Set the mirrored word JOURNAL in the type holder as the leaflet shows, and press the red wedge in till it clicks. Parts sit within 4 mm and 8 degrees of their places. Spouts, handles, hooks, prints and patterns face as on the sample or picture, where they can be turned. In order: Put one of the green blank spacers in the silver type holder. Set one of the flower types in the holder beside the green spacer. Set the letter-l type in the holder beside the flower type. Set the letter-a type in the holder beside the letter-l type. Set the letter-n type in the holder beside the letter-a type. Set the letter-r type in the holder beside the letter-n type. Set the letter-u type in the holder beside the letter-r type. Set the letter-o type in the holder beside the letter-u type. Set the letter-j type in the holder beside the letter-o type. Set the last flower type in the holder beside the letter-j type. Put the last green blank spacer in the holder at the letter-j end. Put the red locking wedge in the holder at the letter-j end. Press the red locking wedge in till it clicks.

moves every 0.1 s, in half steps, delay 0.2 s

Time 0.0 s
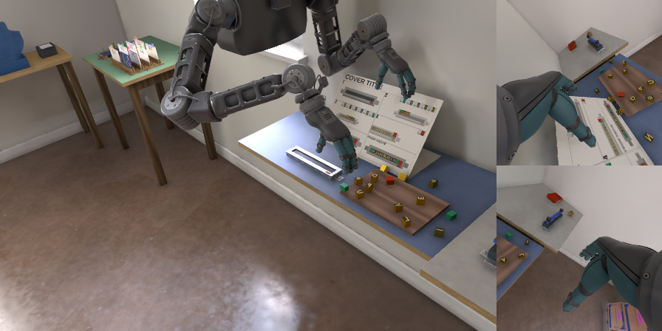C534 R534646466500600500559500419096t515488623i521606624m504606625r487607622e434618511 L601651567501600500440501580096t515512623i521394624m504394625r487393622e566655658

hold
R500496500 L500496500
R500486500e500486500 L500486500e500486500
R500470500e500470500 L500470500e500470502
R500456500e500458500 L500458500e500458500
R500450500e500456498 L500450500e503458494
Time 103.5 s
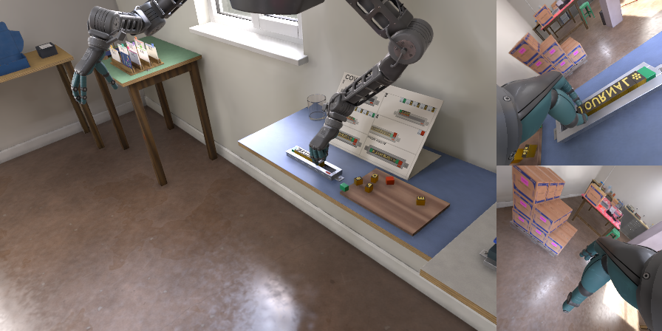C534 R362613547500600500430500428096t515488623i521606624m504606625r487607622e388586653 L536713561500600499580500560011t515472624i515438625m507455563r490456555e599599532

hold
Lt501493498i501507498
Lt501500500i500501500
Lt500502500i500498500
Lt500504500i500496500
Lt500506500i500492500m500500502r500501502
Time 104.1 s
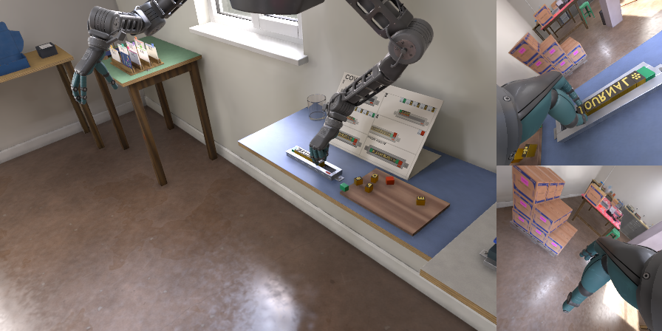C534 R362613547500600500430500428096t515488623i521606624m504606625r487607622e388586653 L536713561501600499580500560012t515473624i515437626m507455563r490456555e599599532

Lm500499504r500503506
Lt501501500i500496500m500502507r500503507
Lm499502508r500502507
L500494500m499502507r500501505
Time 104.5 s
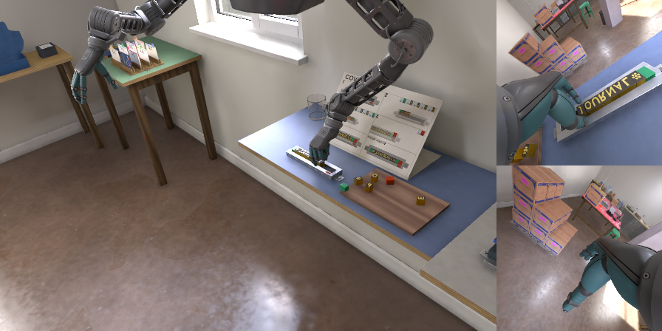C534 R362613547500600500430500428096t515488623i521606624m504606625r487607622e388586653 L536713561501600499580500560022t514479624i515429626m507454565r490459559e599599532

L500482500t500499500m500500502
L508470491500504500500m500500502r500500502
L523462476500508500500
L546468452500516502500m500500502e519446444
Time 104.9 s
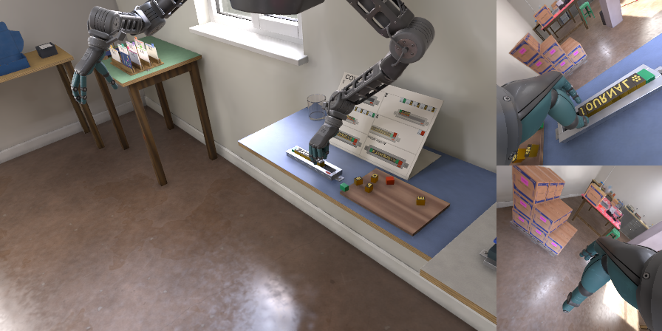C534 R362613547500600500430500428096t515488623i521606624m504606625r487607622e388586653 L537710561501600499581500559019t515477624i515429626m506457572r490460565e601597530

L569486427500524502500
L580500409500530500500
L586504408500532500500
L579502415500530500500
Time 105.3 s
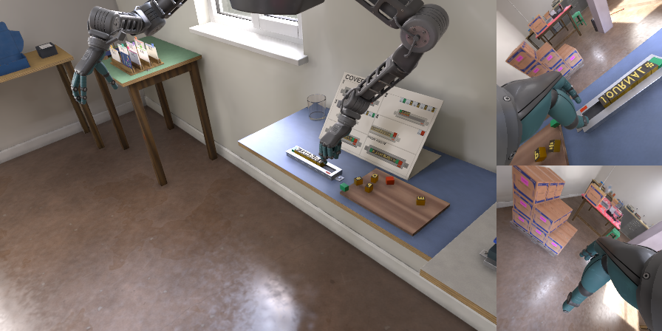C534 R362613547500600500430500428096t515488623i521606624m504606625r487607622e388586653 L549706547500600498589501545019t515477624i515429626m507457574r490460566e604584518

L571504426500526500500
L551510446500518500500
L526518470500510500500
L508518489
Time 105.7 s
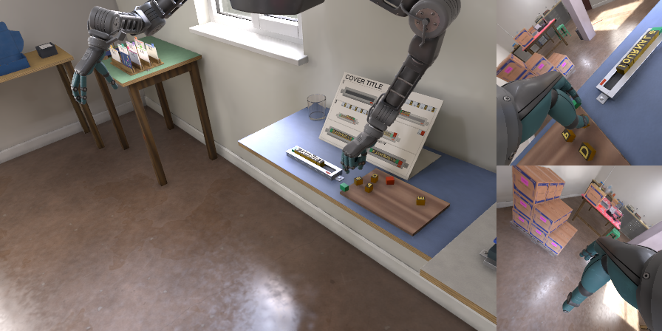C534 R362613547500600500430500428096t515488623i521606624m504606625r487607622e388586653 L563706532500600498596501529019t515477624i515429626m507457574r490460566e605576513

hold
hold
hold
hold
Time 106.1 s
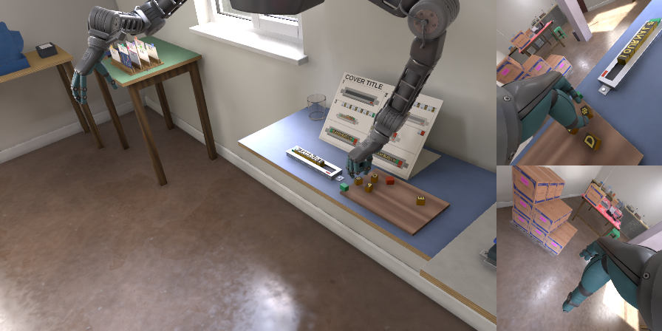C534 R362613547500600500430500428096t515488623i521606624m504606625r487607622e388586653 L565709529500600498596501526019t515477624i515429626m507457574r490460566e605576512

hold
L500510500
L500520502t500495500i500506500
L498522502
L500520500t500495500i500506500
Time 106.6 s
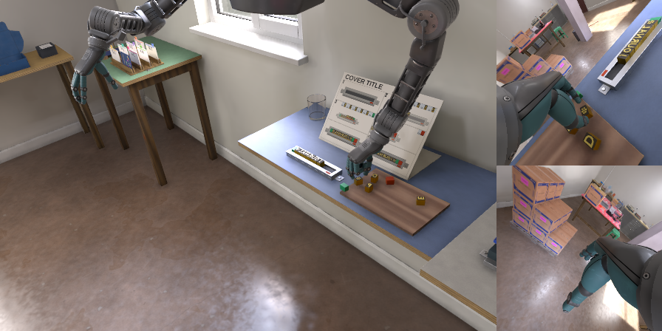C534 R362613547500600500430500428096t515488623i521606624m504606625r487607622e388586653 L565711530500600498596501527018t515476624i515430626m507457574r490460566e604578513

L500514500t500496500i500506500
Lt500496500i500504500
Lt500497499i500505498
Lt501491498i501510497m500500498r500500498
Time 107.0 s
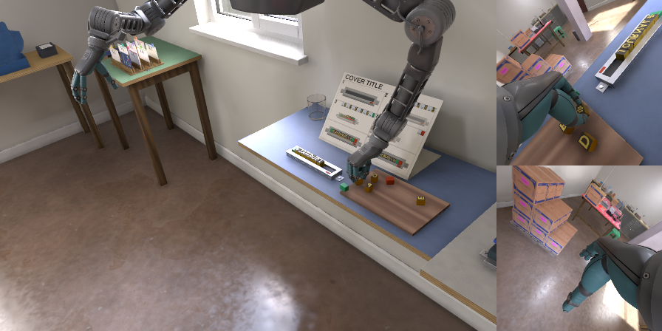C534 R362613547500600500430500428096t515488623i521606624m504606625r487607622e388586653 L565714530500600498596501527011t515472625i515435626m507457574r490460566e603580514

Lt501486496i502515495m500500497r500500497
hold
Lt501485496i502515496m500500497r500500497
Lm500500497r500500497
Lm500500497
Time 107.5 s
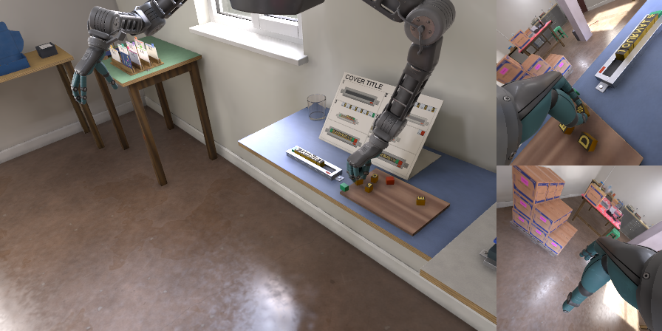C534 R362613547500600500430500428096t515488623i521606624m504606625r487607622e388586653 L565714530500600498596501527009t515471624i515437625m507457572r490460563e603580514

Lm500500497r500500497
L500498500
L500486500m500500497r500499497
L498472500
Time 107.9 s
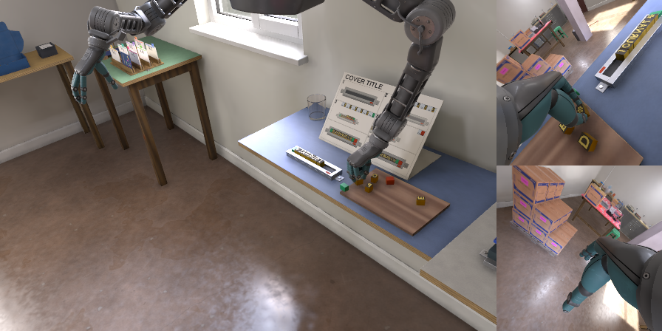C534 R362613547500600500430500428096t515488623i521606624m504606625r487607622e388586653 L565714530500600498596501527010t515471624i515437626m507456568r490460560e603580514

L491450506502496498500m500500497r500499498
L478438520503492496500
L450456548504480491500
L425484575505470487500m500499498r500499499
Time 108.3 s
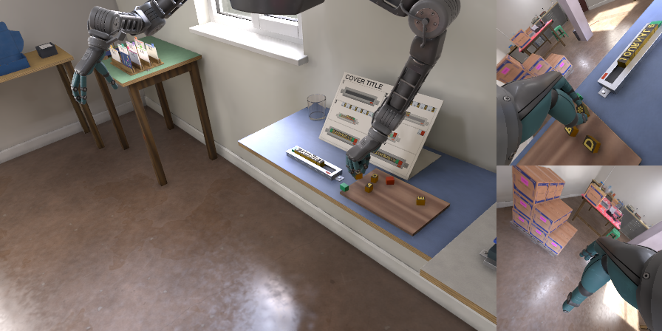C534 R362613547500600500430500428096t515488623i521606624m504606625r487607622e388586653 L563706531501600499596500528010t515471624i515437626m507456565r490459557e605575512

L410498591507466485500e487560528
L416502588509466485500e480570533
L430514570507470487500
L449526556506478489500
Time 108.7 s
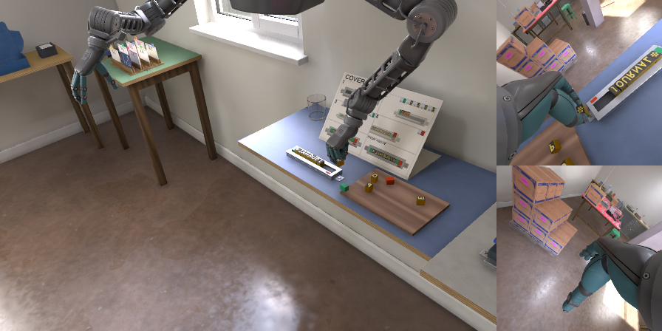C534 R362613547500600500430500428096t515488623i521606624m504606625r487607622e388586653 L546702549510599505586488550010t515471624i515437626m507455563r490458556e604583516

L472530531503488494500
L490528510
L500518502
hold
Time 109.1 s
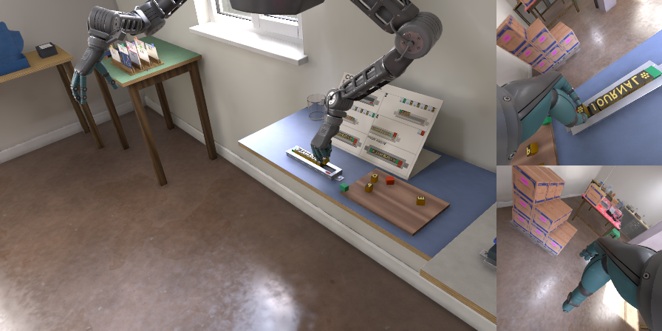C534 R362613547500600500430500428096t515488623i521606624m504606625r487607622e388586653 L539708557514599509579483559010t515471624i515437626m507455563r490458556e600593523

hold
L500500498
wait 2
L498506500500498500500
L498512500
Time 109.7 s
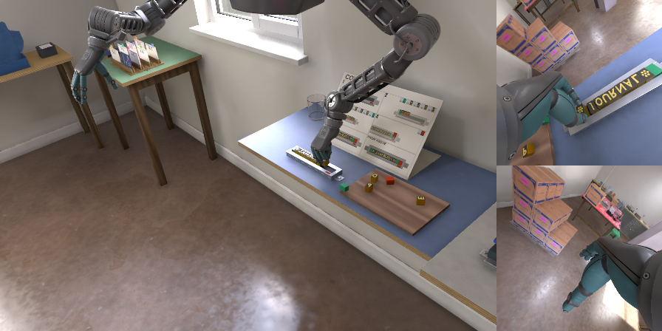C534 R362613547500600500430500428096t515488623i521606624m504606625r487607622e388586653 L539709557514599509579483559010t515471624i515437626m507455563r490458556e600593523

L496512499
L496508497
L496506497500500502500
L496504497497500504500
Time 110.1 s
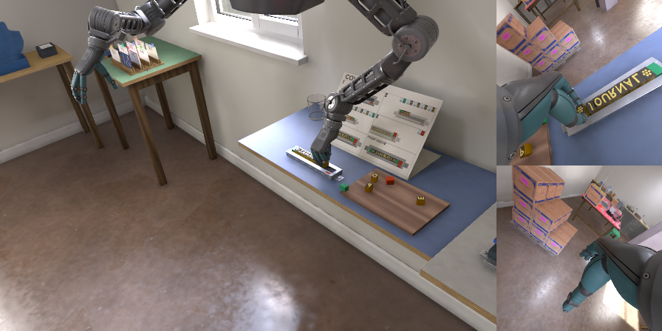C534 R362613547500600500430500428096t515488623i521606624m504606625r487607622e388586653 L539711557514599510579483560010t515471624i515437626m507455563r490458556e599595524

L500506502492498511500
L503508507486498518500
L504506509486500520500
L503504507489502514500
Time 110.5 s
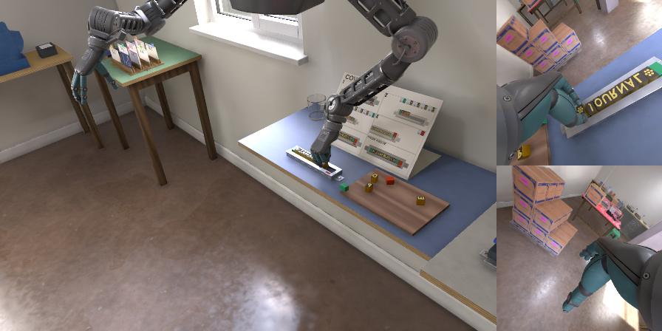C534 R362613547500600500430500428096t515488623i521606624m504606625r487607622e388586653 L539713557509599506579489561010t515472625i515438626m507455563r490458556e600596527

L501502504495500507500
hold
hold
hold
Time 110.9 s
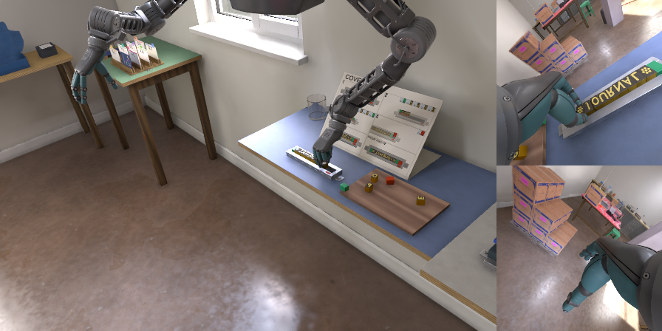C534 R362613547500600500430500428096t515488623i521606624m504606625r487607622e388586653 L539713558500600499579500561010t515472624i515438626m507455563r490458556e600597530

Lt502485495i502513495r500499500
hold
hold
hold
Lt502489497i502511497
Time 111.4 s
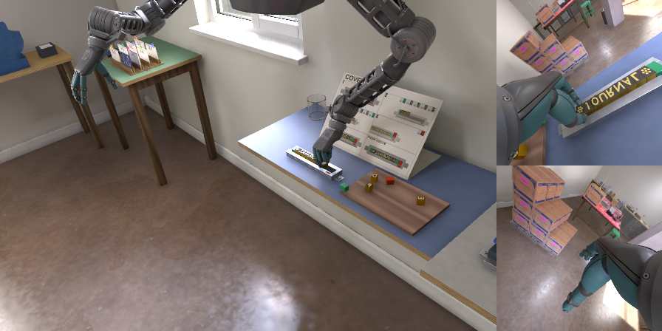C534 R362613547500600500430500428096t515488623i521606624m504606625r487607622e388586653 L539713558500600500579500561010t515471624i515437625m507455563r490457556e600597530

Lt501496499i501504499
Lt500501500i500499500
Lt500503500i500497500
Lt500505500i500495500
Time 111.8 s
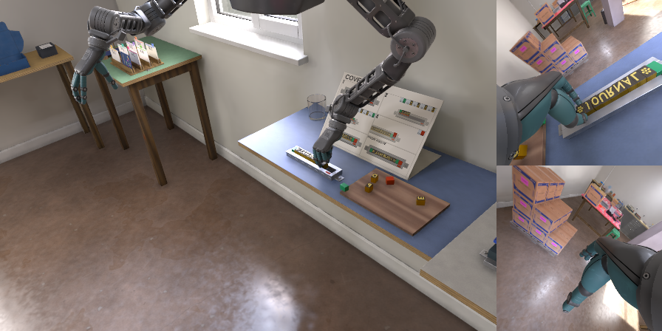C534 R362613547500600500430500428096t515488623i521606624m504606625r487607622e388586653 L539714558500600500579500561012t515472624i515436626m507455563r490457556e600597530

Lt500505500i500493500m500501505r500502504
Lt500503500i500495500m500502507r500501505
Lt500501500m499501509r500501505
L500498500m499500506r500501506
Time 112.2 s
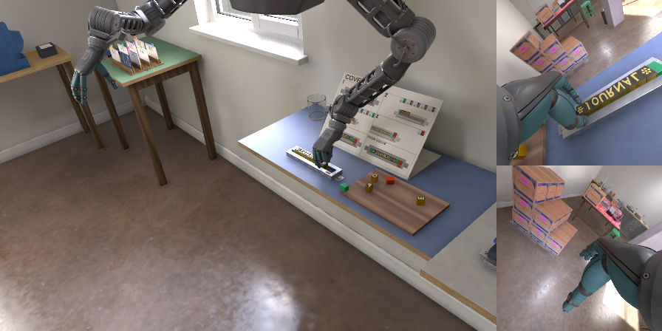C534 R362613547500600500430500428096t515488623i521606624m504606625r487607622e388586653 L539713558500600500579500561019t515477624i515430625m507457567r490458559e600597530

L500488500m500499504
L502476498500498500500m500500502r500501504
L506464489500486500500m500500502
L508460477500472500500
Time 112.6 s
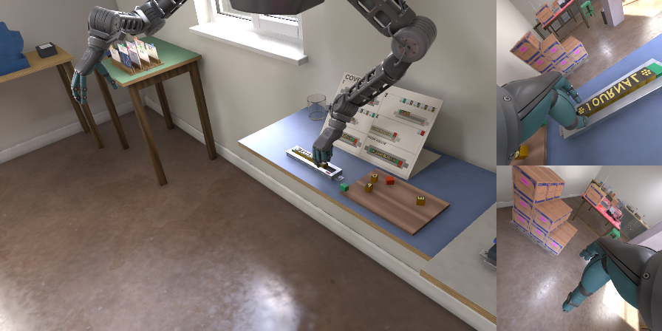C534 R362613547500600500430500428096t515488623i521606624m504606625r487607622e388586653 L539711558500600500579500561020t515477624i515429625m506457573r490459565e601596529

L514472460500452500500e509486496
L518490446500434500500e503498505
L521500441498426500500e502506513
L523502441498426500500
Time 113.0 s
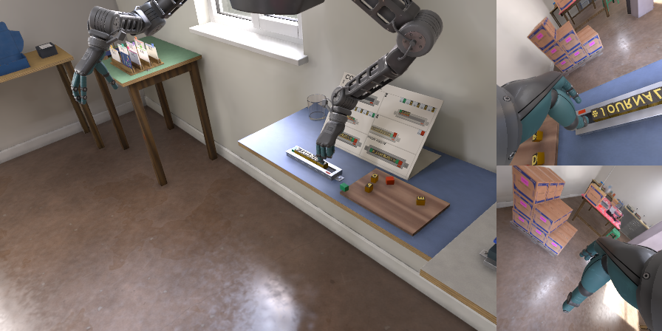C534 R362613547500600500430500428096t515488623i521606624m504606625r487607622e388586653 L542705550500600500555500584020t515478624i515429625m506457574r490459566e603593528

L521502441498426500500
L522502439500426500500
L521502441500426500500
L521502441498426498500
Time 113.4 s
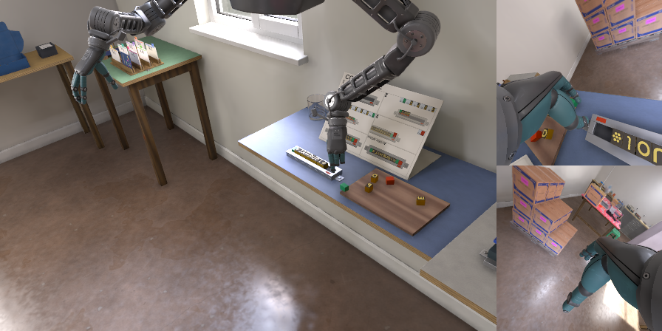C534 R362613547500600500430500428096t515488623i521606624m504606625r487607622e388586653 L546705539499600499510501600020t515477624i515429625m506457574r490459566e604594530

L520506447498432498500e489512506
L517510452498440500500e487512502
L510516467498462500500
L505522487500484498500
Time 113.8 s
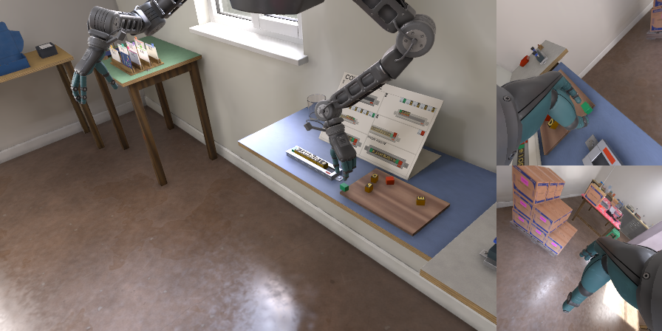C534 R362613547500600500430500428096t515488623i521606624m504606625r487607622e388586653 L551706525499600498454501589020t515477624i515429625m506457574r490459566e602596532

L503516496500496498500
hold
hold
hold
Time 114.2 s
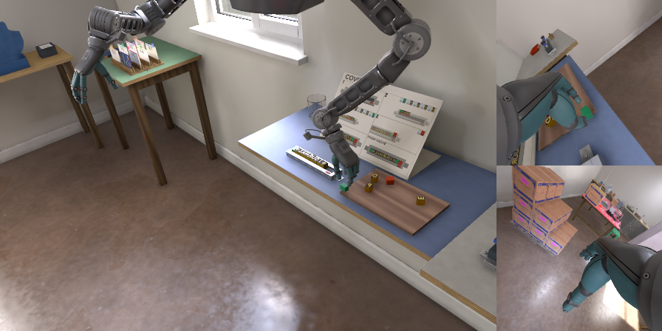C534 R362613547500600500430500428096t515488623i521606624m504606625r487607622e388586653 L551709524500600498448501585020t515477624i515429625m506457574r490459566e601598534

hold
L500508500
L498518500t500496500i500505500
L498524500
L500522500i500505500
L502514500t500497501i500505500
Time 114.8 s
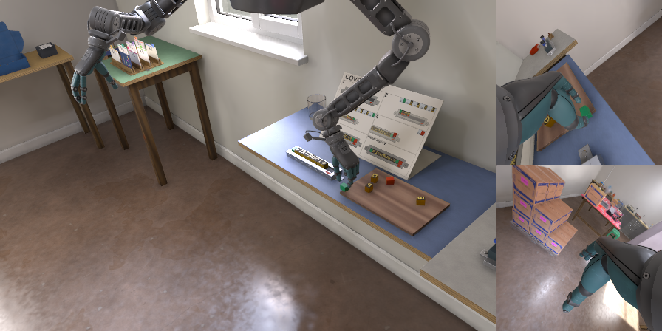C534 R362613547500600500430500428096t515488623i521606624m504606625r487607622e388586653 L551712524500600498448502585017t515476624i516431626m506457574r490459566e599600535

Lt500497500i500505500
Lt500496500i500505500
L500500502t500498499i500503499
Lt501492498i501508497m500500499r500500499
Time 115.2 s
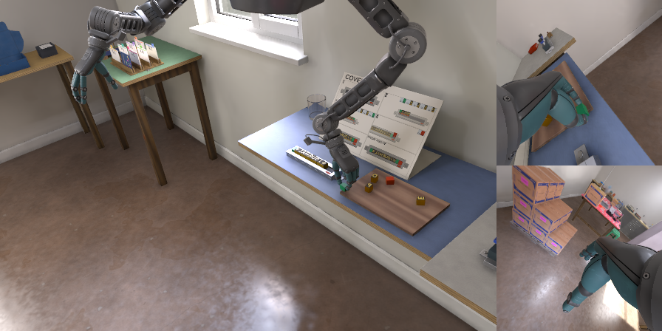C534 R362613547500600500430500428096t515488623i521606624m504606625r487607622e388586653 L551714523500600498448502585011t515473625i515436626m506457574r490459566e599601535

Lt501487497i502513496m500500497r500500497
L500500500t501485496i502514496
Lm500500497r500500497
Lm500500497r500500497
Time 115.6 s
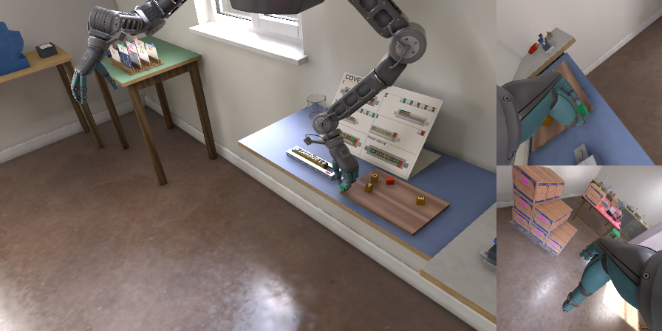C534 R362613547500600500430500428096t515488623i521606624m504606625r487607622e388586653 L551714524500600498448502585010t515472624i516437625m506457572r490459563e599601536

Lm500500497
L500498500m500500497r500500497
L500486500
L500470500i502514495m500500497r500499497
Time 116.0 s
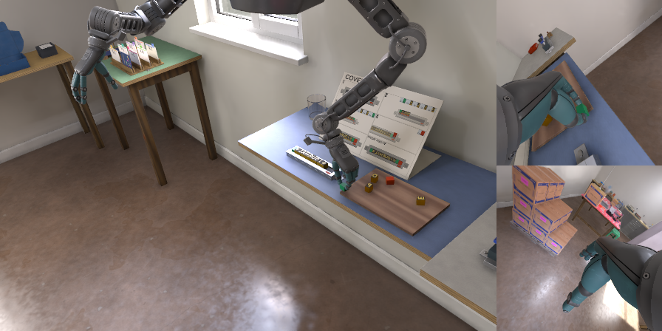C534 R362613547500600500430500428096t515488623i521606624m504606625r487607622e388586653 L551714524500600498448501585009t515471624i516437625m506457568r490459560e599601536

L499448504502508502500
L495436513504522503500
L492454529506546503500m500499497r500499498
L485480546507566503500e514470470
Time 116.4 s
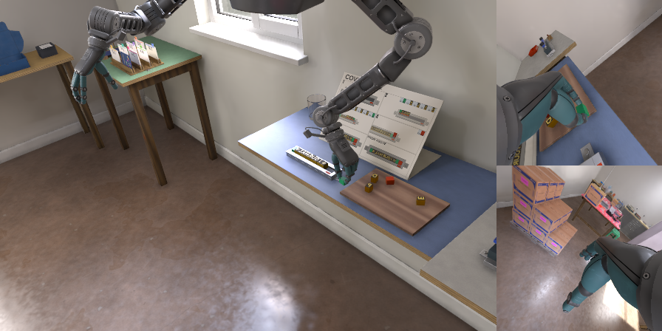C534 R362613547500600500430500428096t515488623i521606624m504606625r487607622e388586653 L551704525499600500454500589009t515471624i516437625m506457566r490458557e603595532

L483496556510578502500
L482500554510580502500
L481500556510580500500
L481500556511578498500
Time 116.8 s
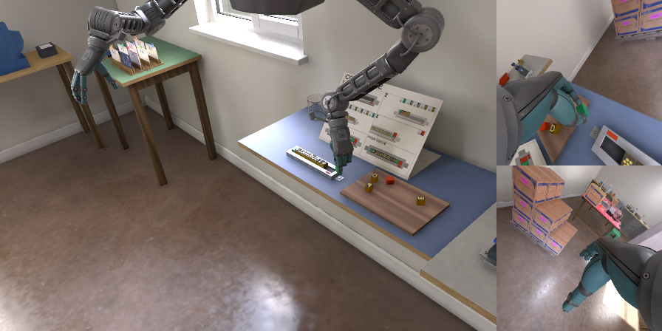C534 R362613547500600500430500428096t515488623i521606624m504606625r487607622e388586653 L547702536500600506506494600010t515471624i516437625m506456563r490458556e605589527

L481500556509578498500
L482502552509578498500
L485516548507570497500
L487530538505556497500e481516492
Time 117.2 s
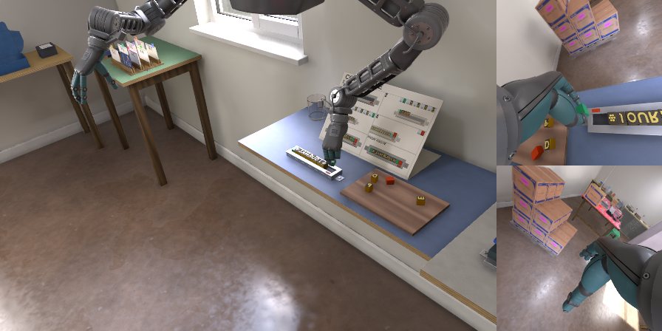C534 R362613547500600500430500428096t515488623i521606624m504606625r487607622e388586653 L544702548508599510559487579010t515471624i516437625m506456563r490458556e605587523

L491534525503532496500
L496530509502512498500
L502520502
hold
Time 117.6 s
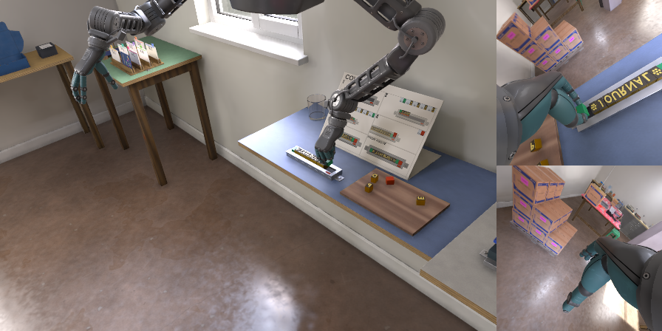C534 R362613547500600500430500428096t515488623i521606624m504606625r487607622e388586653 L542709553513599509578484560010t515471624i516437625m506456563r490458556e602590523

hold
hold
hold
L498508502
L495514503498502500500
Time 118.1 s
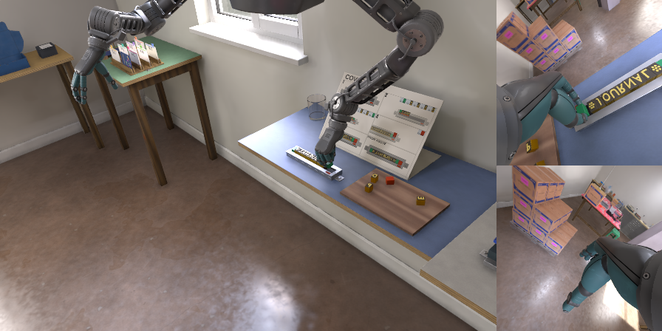C534 R362613547500600500430500428096t515488623i521606624m504606625r487607622e388586653 L542710553513599510578483560010t515471624i516437625m506456563r490458556e602591523

L494514501
L496508497
L497504495
L496504497497500504500
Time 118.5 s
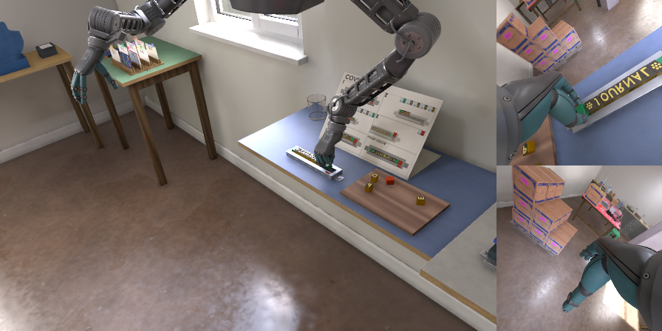C534 R362613547500600500430500428096t515488623i521606624m504606625r487607622e388586653 L541712553514599509578484560010t515471624i516437625m506456563r490458556e601593525

L500506502492500513500
L503506505486500518500
L503504507486498518500
L500504508489498514500
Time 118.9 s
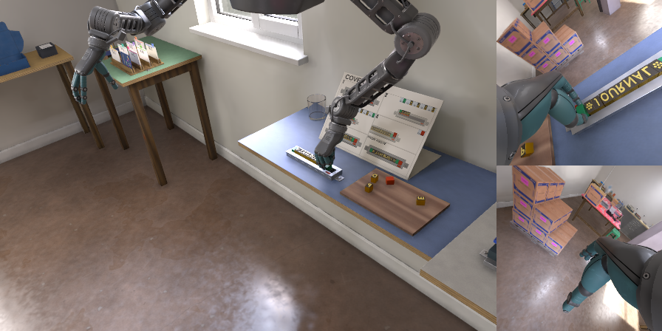C534 R362613547500600500430500428096t515488623i521606624m504606625r487607622e388586653 L542713553507600504579493560010t515472624i516438625m506456563r490458556e601594527

hold
hold
hold
Lt502484496i502512497r499499500
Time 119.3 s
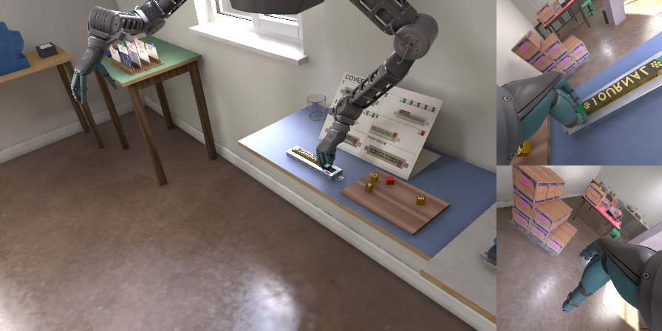C534 R362613547500600500430500428096t515488623i521606624m504606625r487607622e388586653 L541714554500600499579501561010t515472624i516438625m506456563r490458556e602595530

hold
hold
L500500500
Lt502486496i501514495
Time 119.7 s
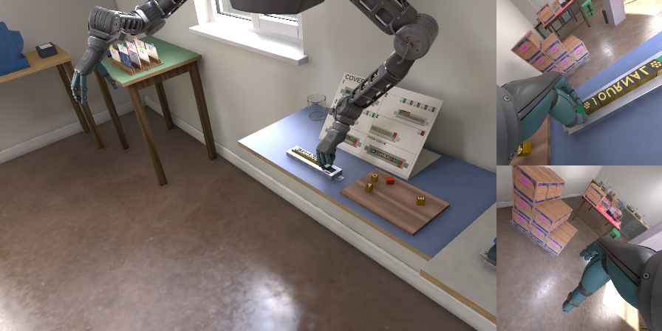C534 R362613547500600500430500428096t515488623i521606624m504606625r487607622e388586653 L542714554500600499579500561010t515471624i516437626m506456563r489457556e602595530

Lt501489497i501511497
Lt500496499i500504499
Lt500501500i501499500
Lt500503500i501497500
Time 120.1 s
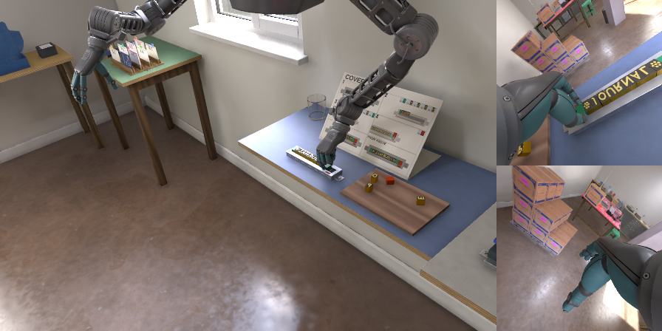C534 R362613547500600500430500428096t515488623i521606624m504606625r487607622e388586653 L542714554500600499579500561010t515472624i515437626m507456563r489457556e602595530

Lt500505500i500495500
Lt500506500i500492500m500501505r500502504
Lt500503500i499494500m500500506r501503506
Li499495500m500499507r501502507
